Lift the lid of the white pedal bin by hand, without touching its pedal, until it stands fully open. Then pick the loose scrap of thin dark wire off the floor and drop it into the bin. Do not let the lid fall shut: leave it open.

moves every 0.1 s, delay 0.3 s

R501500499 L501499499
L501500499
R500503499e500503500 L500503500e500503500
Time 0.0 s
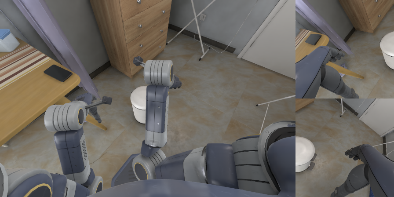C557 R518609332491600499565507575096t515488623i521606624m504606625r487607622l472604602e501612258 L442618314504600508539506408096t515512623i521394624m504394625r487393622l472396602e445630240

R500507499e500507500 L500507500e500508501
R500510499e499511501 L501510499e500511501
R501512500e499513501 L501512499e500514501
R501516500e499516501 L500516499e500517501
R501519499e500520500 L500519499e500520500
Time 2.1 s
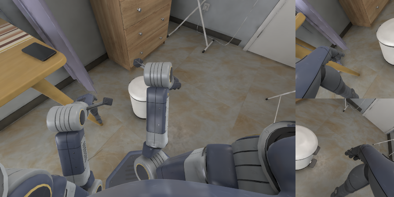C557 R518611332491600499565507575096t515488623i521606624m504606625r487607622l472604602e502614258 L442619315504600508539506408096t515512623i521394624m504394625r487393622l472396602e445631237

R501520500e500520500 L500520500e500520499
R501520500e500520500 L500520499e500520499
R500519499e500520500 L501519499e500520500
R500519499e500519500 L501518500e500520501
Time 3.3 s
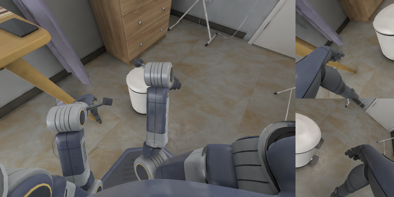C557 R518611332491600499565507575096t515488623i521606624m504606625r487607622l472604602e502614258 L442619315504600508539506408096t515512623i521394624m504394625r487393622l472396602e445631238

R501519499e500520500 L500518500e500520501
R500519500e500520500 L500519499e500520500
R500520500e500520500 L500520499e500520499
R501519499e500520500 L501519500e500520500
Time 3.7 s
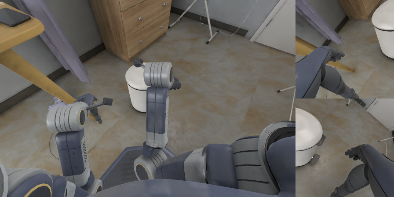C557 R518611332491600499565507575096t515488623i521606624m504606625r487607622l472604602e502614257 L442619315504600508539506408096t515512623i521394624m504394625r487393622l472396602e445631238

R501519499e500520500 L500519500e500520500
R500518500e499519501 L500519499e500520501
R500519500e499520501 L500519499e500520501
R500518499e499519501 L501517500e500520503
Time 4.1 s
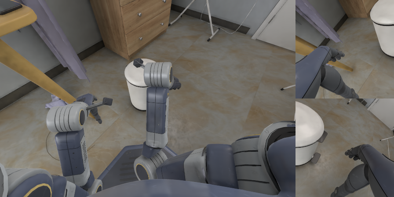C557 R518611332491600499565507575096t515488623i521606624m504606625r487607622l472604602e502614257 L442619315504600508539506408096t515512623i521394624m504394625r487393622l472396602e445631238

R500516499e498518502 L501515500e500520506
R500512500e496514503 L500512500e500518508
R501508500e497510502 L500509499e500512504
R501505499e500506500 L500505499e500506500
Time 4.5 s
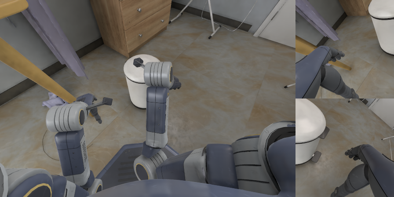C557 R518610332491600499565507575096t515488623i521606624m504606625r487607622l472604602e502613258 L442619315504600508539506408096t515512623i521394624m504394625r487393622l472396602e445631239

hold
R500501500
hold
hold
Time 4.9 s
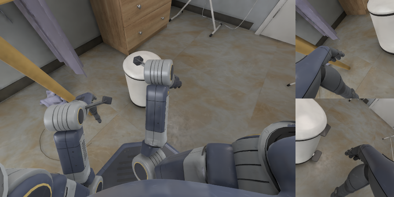C557 R518609332491600499565507575096t515488623i521606624m504606625r487607622l472604602e501611259 L442617314504600508539506408096t515512623i521394624m504394625r487393622l472396602e445630240

hold
R502501504503497500500t500508501i500492501m500492500r500492500l500494503e501502495
R504502508506493500500t500512501i500488501m500488500r500488500l500491505e505505494 L501500500
R505502511509490500500t500512501i500487501m500488500r500488500
R506503514510488500500t500512500i500489500m500488500r500488500l501494503
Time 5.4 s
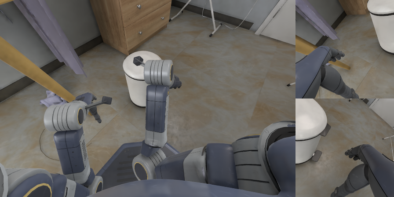C557 R518609333491600500565506576096t515488623i521605624m504606625r487607622l472604602e501612258 L442618314504600508539506408096t515512623i521394624m504394625r487393622l472396602e445630240

R507503515511487500500t500504500i500499500m500499500r500494500l501495502
R508503516512487501500t501517500i500492500m500496500r500494500l501494502
R508503516512487501500t500504500i500496500m500495500r500496500
R508503516511487500500i500496500m500495500l500496501
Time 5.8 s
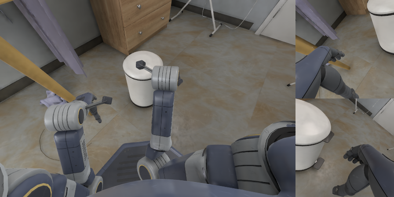C557 R520610339490599511552496586072t515503624i521590626m504591625r488591622l472595607e508617256 L442618315504600508539506408096t515512623i521394624m504394625r487393622l472396602e445630240

R507503516511486500500t499498500m500499500
R507504516512486500500t500498500m500498500
R507504515512487500500t500499500
R507504515512487501500
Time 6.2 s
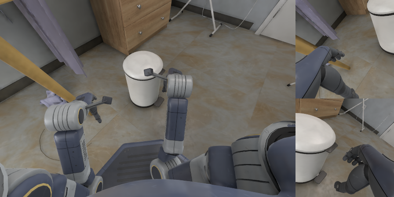C557 R524612346486596525533480592062t515509624i521585626m504587625r488586622l473589609e520624254 L442618315504600508539506408096t515512623i521394624m504394625r487393622l472396602e445630240

R506504515512487501500
R505505515511487500500
R504507514511487499500
R503508513512486499500
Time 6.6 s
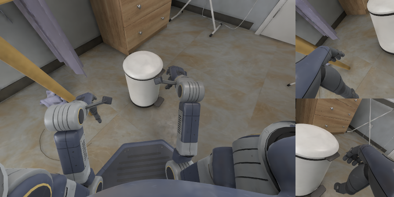C557 R526613354480590539513464592062t515508624i521586626m504585625r488586622l473588609e535628251 L442618315504600508539506408096t515512623i521394624m504394625r487393622l472396602e445630240

R502509512512486499500i500499500
R502509512512487499500
R502510512512487499500
R502510512512487499500
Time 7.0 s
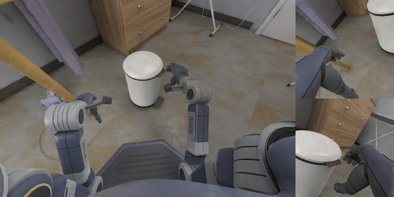C557 R528617361472583548494448585062t515508624i521586626m504585625r488586622l473588609e544630249 L442618315504600508539506408096t515512623i521394624m504394625r487393622l472396602e445630240

R501509513512487498500
R501508513512487498500
R501507511511488499500
R501507510510489498500
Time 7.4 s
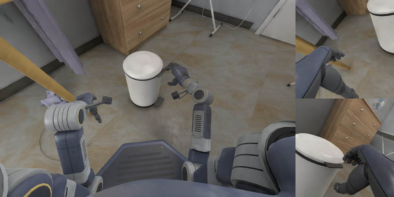C557 R529621366464575556477435572062t515508624i521585626m504585625r488586622l473588609e541629252 L442618315504600508539506408096t515512623i521394624m504394625r487393622l472396602e445630240

R501506509508491498500
R501504507506493499500
hold
R500500500501499500500
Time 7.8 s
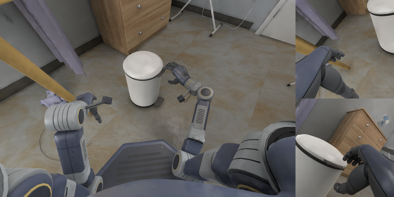C557 R529624372455567560464425556062t515508624i521585626m504585625r488586622l473588609e534628262 L442618314504600508539506408096t515512623i521394624m504394625r487393622l472396602e445630240

R500499499501500500500
hold
hold
hold
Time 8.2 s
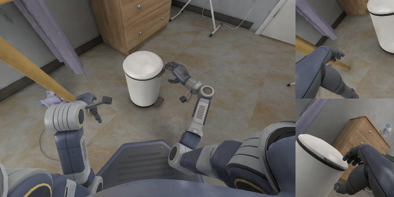C557 R529625373453564560461423551062t515508624i521585626m504585625r488586622l473588609e533627264 L442618314504600508539506408096t515512623i521394624m504394625r487393622l472396602e445630240

hold
R492500506
R483500512500499500500e489495511
R479499514
R481498514
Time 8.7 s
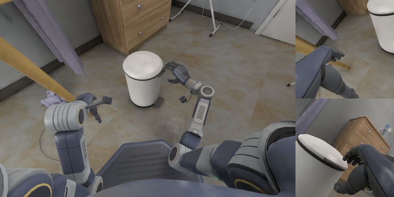C557 R528625374453564561461423551062t515508624i521585626m504585625r488586622l473588609e533627265 L442618314504600508539506408096t515512623i521394624m504394625r487393622l472396602e445630240

R484495512
R487492508
R493488504
R497484502
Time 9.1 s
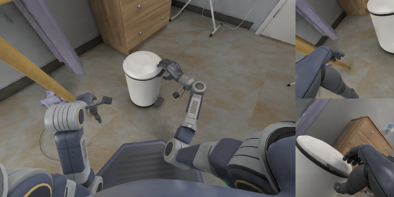C557 R520624380452564560460423550062t515508624i521585626m504585625r488586622l473588609e528624269 L442618314504600508539506408096t515512623i521394624m504394625r487393622l472396602e445630240

R499481501500499500500
R498478501
R496473503t500502500
R493470504500499500500
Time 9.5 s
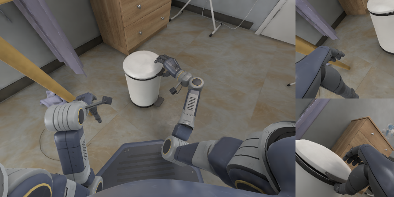C557 R517618382452564560460423550063t515507624i521585626m504585625r488586622l473588609e527623272 L442618314504600508539506408096t515512623i521394624m504394625r487393622l472396602e445630240

R491464506500499499500t500503500e488488520
R488460507499499499500t500504500e485484523
R484457510499498500500e486481525
R482456512e486479526
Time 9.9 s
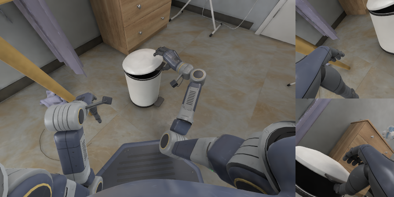C557 R515605384452565559459424550064t515506624i521585626m504585625r488586622l473588609e523620278 L442618314504600508539506408096t515512623i521394624m504394625r487393622l472396602e445630240

R478458515500499500500t501504500
R475460517500499499500
R473463518500499499500
R471466520500499500500t501504501
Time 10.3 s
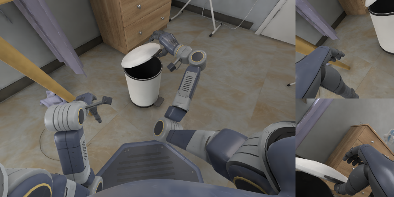C557 R507586389451566557457425550063t514507624i521585626m504585625r488586622l473588609e517611290 L442618314504600508539506408096t515512623i521394624m504394625r487393622l472396602e445630240

R468469522500498500500
R466472523e488471517
R465477523500499500500e489472514
R464481523500499500500t500502500e492473513
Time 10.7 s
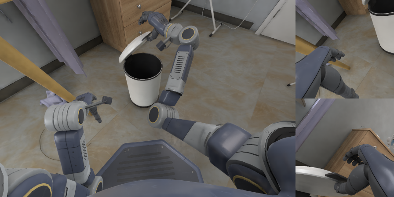C557 R494571398450567555455426550061t515509625i521585626m504585625r488586622l473588609e513599299 L442618314504600508539506408096t515512623i521394624m504394625r487393622l472396602e445630240

R466486523500499500500t501501500
R468489522500499500500t501500499
R472493520
R475496517501499500500
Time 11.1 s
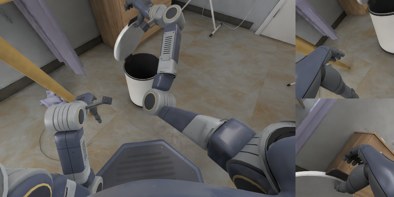C557 R478563409449568553454426550059t515511625i521585626m504585625r488586622l473588609e509586306 L442618314504600508539506408096t515512623i521394624m504394625r487393622l472396602e445630240

R479498514t500499500
R483499512500500500500
R487499509
R490499506t500499500
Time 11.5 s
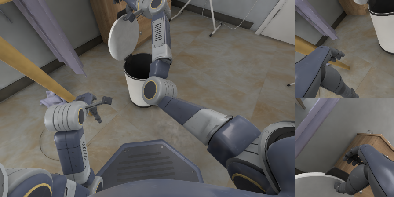C557 R467561417449568552452427549060t516510624i521585626m504585625r488586622l473588609e510577310 L442618314504600508539506408096t515512623i521394624m504394625r487393622l472396602e445630240

R495500503
hold
hold
hold
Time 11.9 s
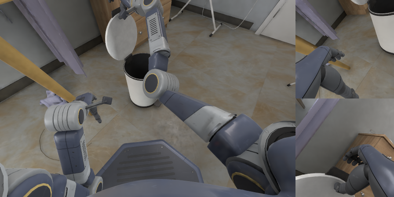C557 R462561421449568552452427549062t515508624i521585626m504585625r488586622l473588609e510573312 L442618314504600508539506408096t515512623i521394624m504394625r487393622l472396602e445630240

R500499499t499500500 Lm500501500
Li498500500m500515500r500508501l500501501
Li496500500m500547485r500538496l502520507
Li495500500m501556465r502563471l505552499
Li496500500m502544453r502555450l507563472
Lm502519463r502529450l505544452
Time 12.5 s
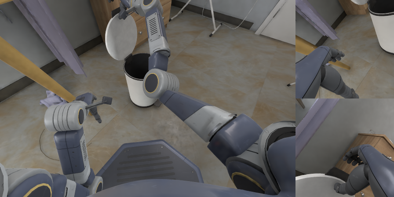C557 R462561421449568552452427549062t515508624i521585626m504585625r488586622l473588609e510574312 L442618314504600508539506408093t515512623i519394624m504412624r487405623l472400604e445630240

Lr501506471l502515459
Rt500501501 Ll500500480
Lm500500498
R506498495 L495505497502501502500t500492501i500513501m500500499r500500498l501500498
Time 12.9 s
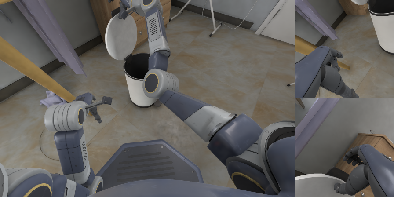C557 R462561421449568552453427549062t515508624i521585626m504585625r488586622l473588609e510574312 L442618314504600508539506408072t515512623i515395624m506456576r489460569l478462565e445630240

R517497488t500501500 L486514492504502505500t500488501i500517499
R528496481 L478523487506502507500t500487501i500515496
R536496477e498519491 L473528485508503509500t500489498i500513486
R541498477t500499500 L470532483509503511500t500489492i501512485
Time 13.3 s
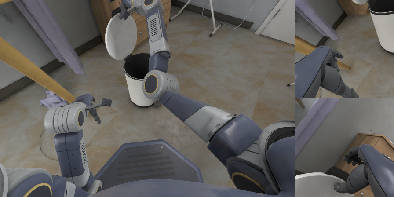C557 R466561418449568553453427549061t515509625i521585626m504585625r488586622l473588609e510576311 L439621313500599511538510408059t515505624i515406625m506456574r490460566l479461560e445629231

R545502480499501500500 L468535481509503512500t501486483i501511488
R549506484499503500500 L466536480510504512500i501510495
R551510489499504500500 L465537480510504512500t501490489i501509498
R552512493499505500500e513513501 L465537480509504512500t500490496i500506500
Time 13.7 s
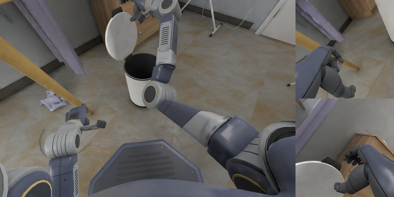C557 R483560409450568553453427549061t515509625i521585626m504585625r488586622l473588609e511585308 L426634307486596523531526409035t516489617i516423609m506456574r490460566l479461560e449616197

R552513496499506499500e513510502 L465537481508504511500t501490499i501505500
R550513496499506499500e515510502 L465536481507503509500t499498499i500502499
R550513496499505500500e516509503 L465536481505503506500t500495498i501508497m500500498r500499498l500500498
R548513496499505500500e516508503 L465536482501504503500t500501500i500501500m500501500r500499500l500499500
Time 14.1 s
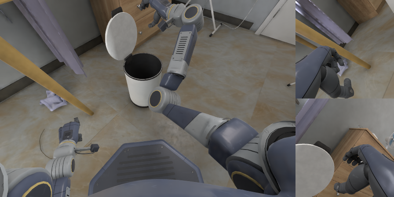C557 R505565405454569556457427554062t515508625i521585626m504585625r488586622l473588609e516592307 L409651299473589537519543411018t517477607i517432608m506456574r490460566l479461560e447602183

R543512496500505499500e515507503 L465535483497504500500t501498500m500500501r500500501l500500501
R537510497500504499500 L464534484494504498500i500500501m500500501r500500501l500500501
R530508498499503500500 L463534484491504495500t500492498i501507497m500499498r500500498l500500498
R520505498 L464534484489503493500t500499500i500501500m500499500r501500500l501500500
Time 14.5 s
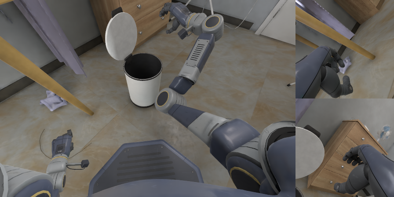C557 R526571403459569559461428557062t515508625i521585626m504585625r488586622l473588609e523596308 L394667291471587540512545411014t517475606i518435607m506457574r490460566l479461559e432599182

R509502498500501500500 L464534484488503493500t500499501i499498501m500500501r500500501
L463535484487504492500t500502501i499495502
R500499500 L463535485487504492500
L464533485487503492500
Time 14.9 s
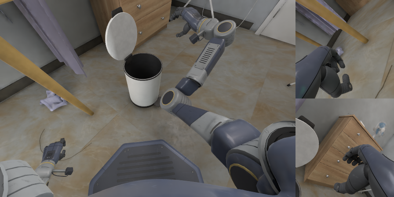C557 R536574402461570560463428559062t515508625i521585626m504585625r488586622l473588609e527597309 L377683284482594527510529405010t517472606i518437607m506456574r491460566l479461559e405591189

L467531486488503493500
L470526488490503494500
L476521490492502495500
L484514493494501497500
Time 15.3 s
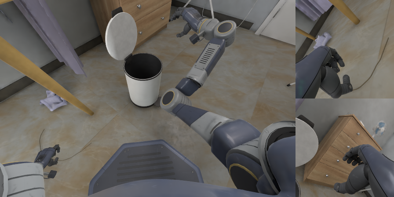C557 R535574403461570560463428559062t515508625i521585626m504585625r488586622l473588609e527597309 L362698276495599509507509401012t517472606i517434608m506457575r490460566l479461560e383584211

L493506497497501499500
hold
hold
hold
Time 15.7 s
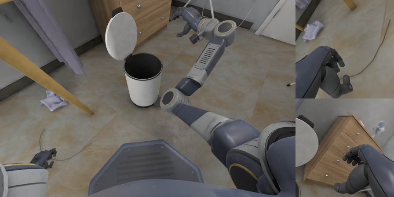C557 R535574402461570560463428559062t515508625i521585626m504585625r488586622l473588609e527597309 L355705273500600500504500400012t517472606i517434608m506457575r490460566l479461560e379586224

hold
hold
R501499499
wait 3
L500509499i500501500
L499519498t501495499i501505498m500500498r500500498l500500499
L500522499t500497500i500503500m500500499r500500499l500500499
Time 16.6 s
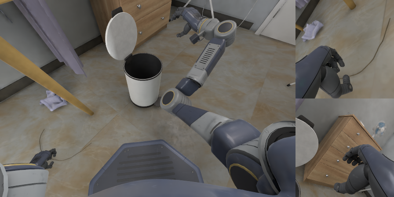C557 R536573402461570560463428559062t515508625i521585626m504585625r488586622l473588609e527597309 L355705273500600500504500400012t517472606i517434608m506457575r490460566l479461560e379586224

L499520500t501495498i501505498
L499516500t501490496i502509496m500500497r500500497l500500498
L500512500t500501500i500501500m500500501r500500501l500500501
L500506500t500497499i500504499m500500499r500500499l500500499
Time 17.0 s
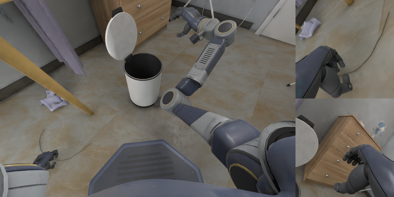C557 R536573402461570560463428559062t515508625i521585626m504585625r488586622l473588609e527597309 L355713273500600500504500400007t518469606i518437607m506457573r490460565l479461559e384596229

Lt499505503i498495503m500500502r500500502l500500502
Lt500504503i499494504l500500501
Lt499505503i498492504m500500502
Lt499500503i499500504
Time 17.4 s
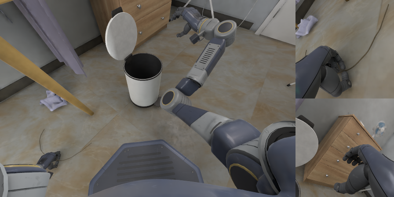C557 R536573402461570560463428559062t515508625i521585626m504585625r488586622l473588609e527597309 L354717273500600500504500400000t518465604i519443605m506457573r490460565l479461559e386600231

Lt500498502i500502503
Li500503502
Lt500496500i501504501
Li501505500
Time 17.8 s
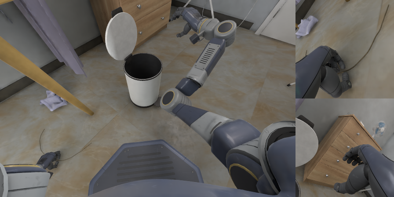C557 R535573402461570560463428559062t515508625i521585626m504585625r488586622l473588609e526597309 L354716273500600501504501400001t518466606i518442607m506457574r490460566l478461560e385599231

L501503498
Lt500498500i500505500
Lt500498500
Lt500497500i500505500
